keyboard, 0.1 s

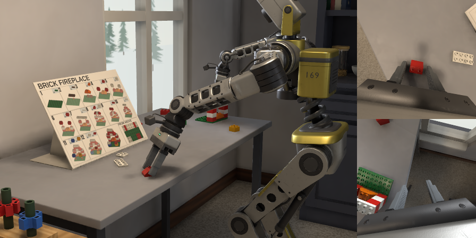R 183 407 2271, -23 97 1, 6 0 100, 50. L -87 459 1352, -47 87 -18, -36 0 93, 50. Base. Camera 479, 0 22 98, 100 0 0

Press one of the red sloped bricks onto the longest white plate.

-
